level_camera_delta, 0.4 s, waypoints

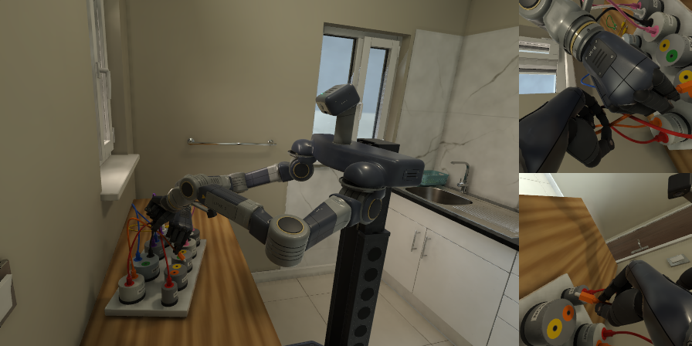R -242 508 855, -27 91 -32, 43 -19 -88, 0, tips 16 36 125, 17 50 125, 7 43 67, -10 40 60, -21 39 54. L -315 423 830, -60 77 -23, 35 0 -94, 0, tips 17 -38 108, 19 -52 109, 7 -45 63, -10 -43 56, -22 -42 51. Base. Camera 1504, 2 26 97, 100 -6 0

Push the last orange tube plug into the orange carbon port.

R499500500501500500501t501512496i502488496m500500497r500501497l500500499 L500499500500500500516t500513499i498483498m499502512r500502506l501502508 B500500500
